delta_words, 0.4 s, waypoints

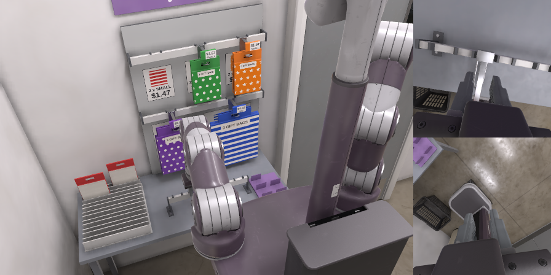R 469 700 864, 1 100 0, 98 0 -22, 26. L -113 1059 1007, -7 98 21, 95 0 31, 28. Base. Camera 1184, -4 61 79, 100 6 0

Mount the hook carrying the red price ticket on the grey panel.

R right 0 L down 44 away 1 tipaway 0 B500500500
